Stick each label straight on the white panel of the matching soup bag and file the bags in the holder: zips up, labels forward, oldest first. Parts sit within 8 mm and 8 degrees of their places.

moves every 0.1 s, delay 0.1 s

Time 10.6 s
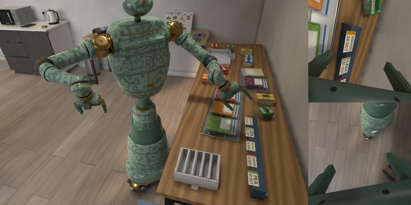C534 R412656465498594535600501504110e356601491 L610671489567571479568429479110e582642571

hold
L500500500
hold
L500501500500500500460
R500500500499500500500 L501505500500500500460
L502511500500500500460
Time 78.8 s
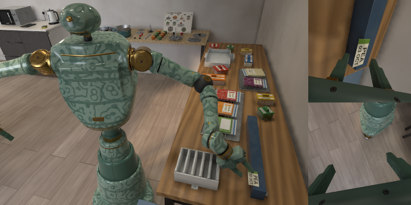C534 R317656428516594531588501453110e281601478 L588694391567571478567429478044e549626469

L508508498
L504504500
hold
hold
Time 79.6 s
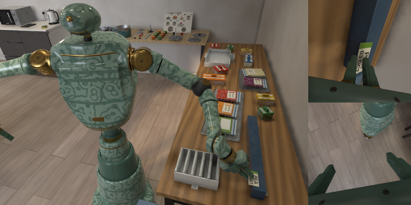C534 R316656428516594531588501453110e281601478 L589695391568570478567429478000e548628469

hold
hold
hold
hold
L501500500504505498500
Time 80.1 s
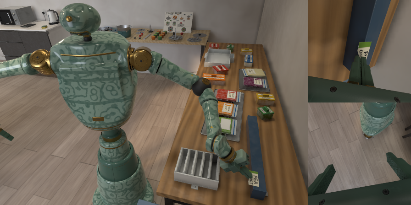C534 R317656428516594531588501453110e281601478 L589695391568570478567429477000e548628469

L499497501508509497500
L495492502506507498500
L491487504
L487482505
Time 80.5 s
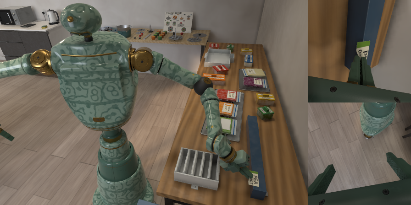C534 R318656427515594531588501453110e281601478 L589695391567571478564430468001e549625469

L484478507
L489482506498497500500
L498489501496494503500
L502489499497494507500
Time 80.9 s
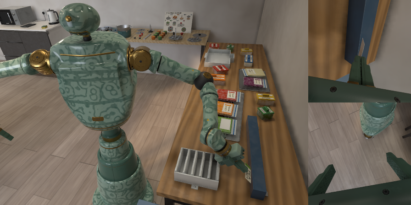C534 R317656428516594531588501453110e281601478 L584687392567571478566429473000e551621471

L501485500500495510500
L500484501503497513500
L501484500505499514500
L502487499505500514500
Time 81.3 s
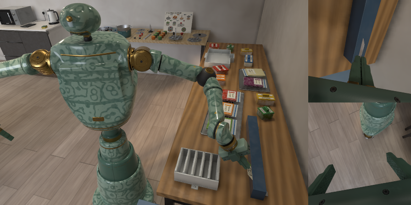C534 R317656428516594531588501453110e281601478 L584680392552584484580446475000e553615471

L501490499504501511500
L500494500502501506500
hold
hold
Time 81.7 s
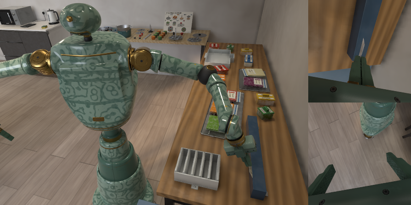C534 R317656428516594531588501453110e281601478 L585678392545588485584453473000e554613470

hold
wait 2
B497501504
B489505515
B478510530
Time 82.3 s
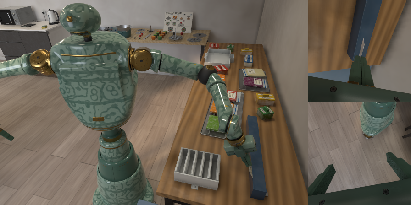C534 R318656427515594531589501454110e282601477 L586678394545588486584453474000e555613475

B468513544
L503500504 B461515552
B459516554
B462515550
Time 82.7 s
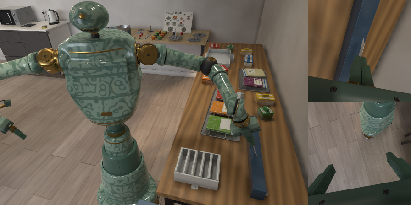C534 R337656430510594533595501469110e293601473 L607678439547588493587453488000e563613511

B469512542
B480509528
B491504513
hold
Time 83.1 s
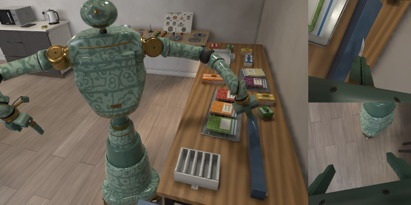C534 R348656433507594534597501478110e300601471 L616678467547588497588453496000e566613534

hold
hold
hold
hold
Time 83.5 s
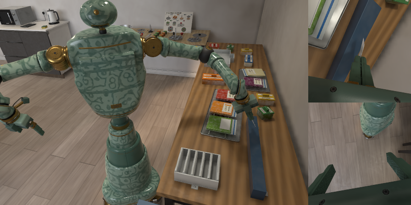C534 R347656432507594534597501477110e300601471 L616678466547588497588453495000e566613533

hold
hold
L494500506500502502500
L488501514501505504500
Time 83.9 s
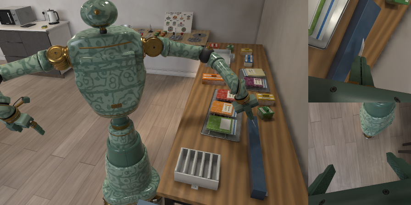C534 R347656432507594534597501477110e300601471 L615678466546589497589454494000e566611535

L480501523502508507500
L471501530503511510500
L465502535504513512500
L465504536504513512500
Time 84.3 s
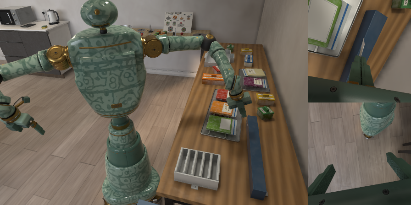C534 R347656432507594534597501477110e300601471 L602679478533594494592466479000e567584537

L473509531503510510500
L482513523502507508500
L491515512501504505500
L497513504
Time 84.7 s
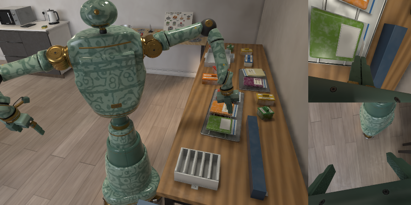C534 R347656432507594534597501477110e300601471 L593684487522597492592477468000e565577538

L499507501
hold
hold
L500500501
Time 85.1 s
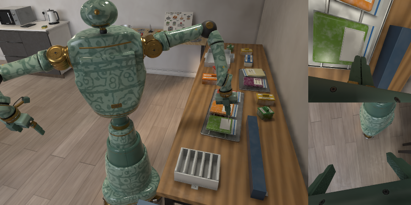C534 R347656432507594534597501477110e300601471 L593686487521597493592478467000e566578538

L500501501
L500506500500501500500
L500512500
L500519501500501500500
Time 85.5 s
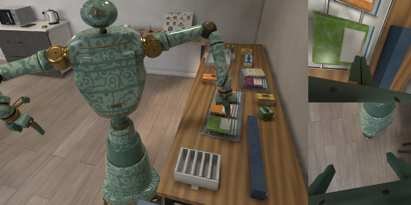C534 R347656432507594534597501477110e300601471 L593689488521597492592478467000e566581538

L499523501
L496522502500501500500
L494517503
L493513503
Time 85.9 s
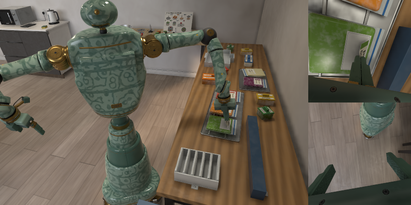C534 R347656432507594534597501477110e300601471 L591698488521598492591478465000e567590539

L494511503
L496510502
L497509501
L499506501
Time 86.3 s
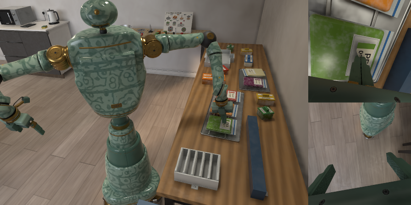C534 R347656432507594534597501477110e300601471 L589702489521597492591478465000e567594539

L500505501
hold
hold
hold
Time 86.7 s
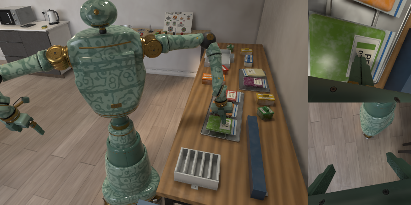C534 R347656432507594534597501477110e300601471 L589703489521597492591477465000e567594539

L500501501
L500499501
hold
L500498500500500500514
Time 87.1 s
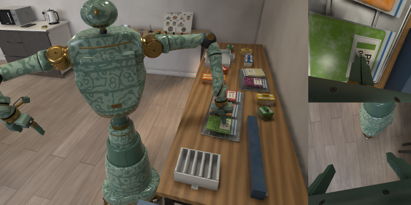C534 R348656432507594534597501477110e300601471 L589703489521598492591478465000e567594539

hold
hold
hold
L500499500
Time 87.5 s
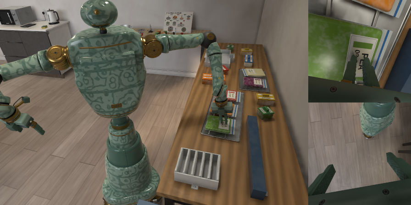C534 R347656432507594534597501477110e300601471 L589702489521597492591478465014e567594539

L500491500
L501481500
L501469500
L500462500
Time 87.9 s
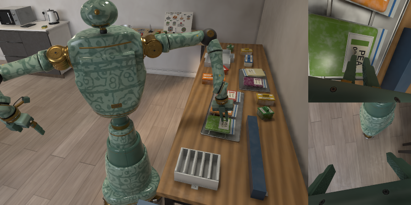C534 R347656432507594534597501477110e300601471 L590695489521597492591477465014e567585538

L500465500
L501476500
L500488500
hold
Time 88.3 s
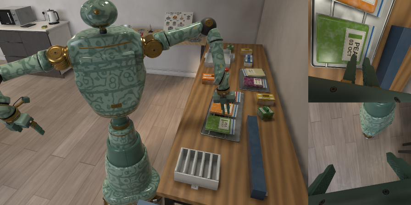C534 R347656432507594534597501477110e300601471 L590683489521597492591478465014e565574537

hold
hold
B500501501
B499505504
B498510508
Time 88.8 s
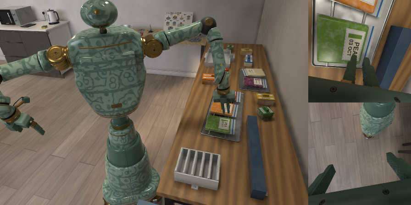C534 R348656432507594534598501478110e301601471 L590683490521597492591478466014e566574538

L502501501 B497516512
B496521517
B495525521
B494529524
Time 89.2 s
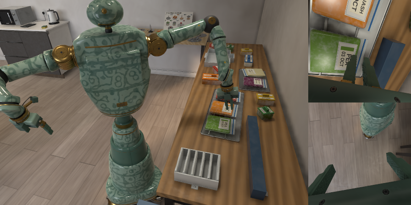C534 R361656432505594534599501483110e312601468 L600684502521597494593478470014e573574549

B493533527
B492537530
B491540532
B491543535
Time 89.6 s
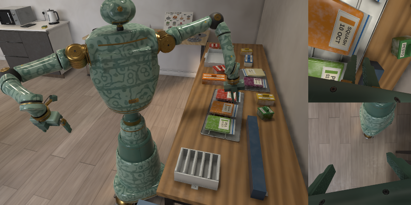C534 R388656433502594535600501493110e332601465 L619684528522597496595478480014e585574568

B490545537
B490546537
B490547538
B490548539
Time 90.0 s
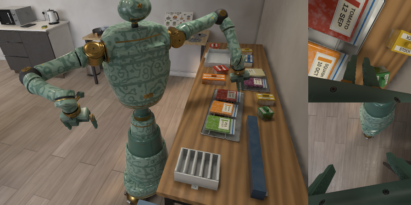C534 R414656438498594535600501503110e358601463 L634683555522597498597478490014e597574595

B490547538
B490545537
B490544536
B491542534
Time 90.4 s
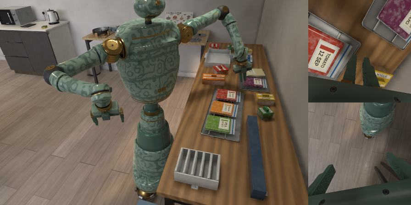C534 R446656447494594534599501516110e384601465 L649684591522597501597478502014e606574623

B492540532
B492535529
B493532526
B494529523
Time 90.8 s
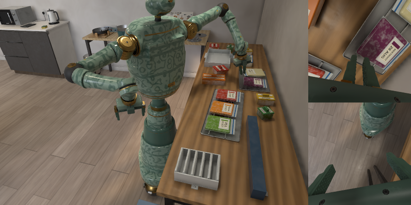C534 R465656454491594533597501524110e405601468 L656684614522598502597478510014e612574646

B496523519
B497518515
B497514511
B498509507
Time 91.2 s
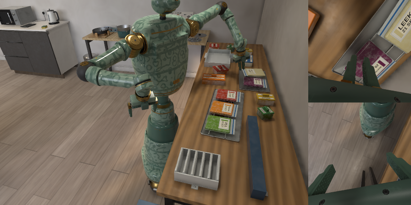C534 R476656460489594533596501528110e415601471 L660684629522598503596478515014e614574658

hold
hold
hold
hold
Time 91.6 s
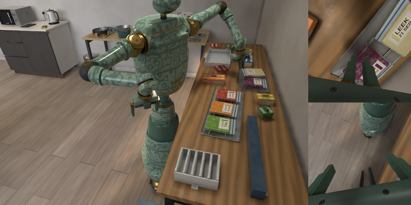C534 R477656460489594533596501529110e417601471 L660683630522597504596478515014e614574660

hold
hold
hold
hold
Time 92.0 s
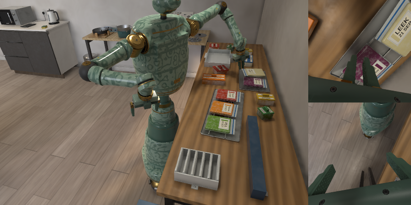C534 R477656460489594533596501529110e417601471 L660684630522597504596478515014e614574660

hold
L501499502500497500500
L504498503499493500500e498503504
L506497504498489499500e497506507
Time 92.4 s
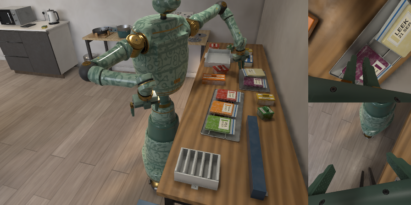C534 R477656460489594533596501529110e416601471 L661683631522597504595478522014e613575660

L508497506497485499500e496507509
L509497507496481500500e497509508
L509498506496478501500e497513509
L509498504495475501500e497515509
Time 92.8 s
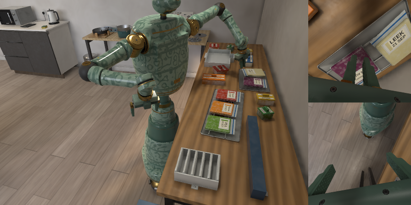C534 R477656460489594533596501529110e416601471 L664682634521598505586479547014e612579664

L509498501494473502500e497515508
L507498499494473503500e498519507
L507498495494473504500e500520504
L507497490493473504500e502519501
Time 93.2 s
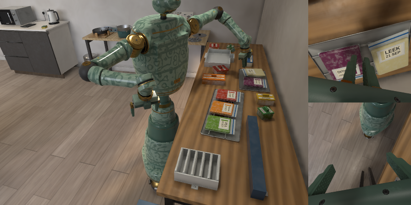C534 R477656460489594533596501529110e416601471 L667681633516599504560488579014e611586667

L506497487493473505500e504518498
L506495484494475505500e506516496
L506493482495477506500e506513493
L506490481495480506500e507510491
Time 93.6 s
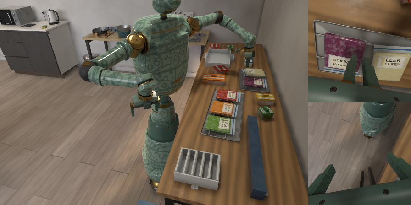C534 R477656460489594533596501529110e417601471 L671679627508600499525499597014e613593665

L505489481496482505500e506508491
L505488482497485504500
L505488484497487503500
L504489487498490503500
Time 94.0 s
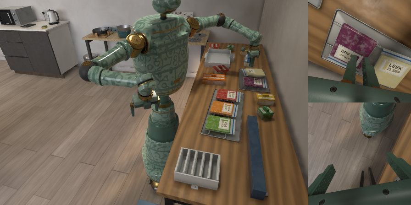C534 R477656460489594533596501529110e416601471 L674674619502600494501506600014e616597661

L503491490498492502500
L503493494499495501500
L501496497499498501500
hold
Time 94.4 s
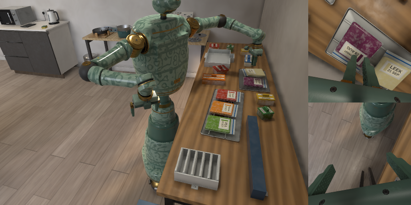C534 R477656460489594533596501529110e416601471 L675671616500600492493508599014e617598660

L500500500500499500500
hold
hold
L499505500500501500540
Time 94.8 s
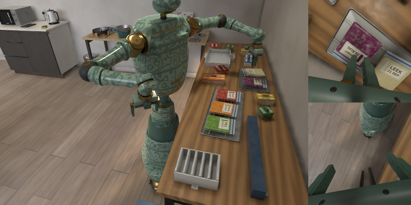C534 R477656460489594533596501529110e416601471 L675672616501600492492508599014e617598659

L498512501500501500540
L498521501500500500540
L498528501500500500540
L497531502500500500540
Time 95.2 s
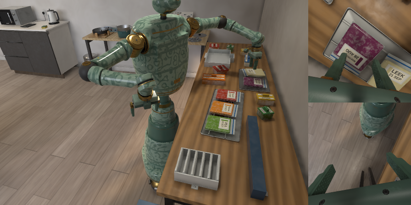C534 R477656460489594533596501529110e416601471 L674680616500600493493507599085e618600658

L496530501500500499522
L498522501
L498515501
L499507501
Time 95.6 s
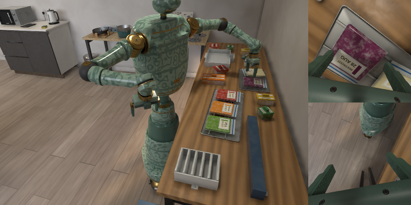C534 R477656460489594533596501529110e416601471 L673691616501600493493508599107e619603656

hold
hold
L496506502
L492513504
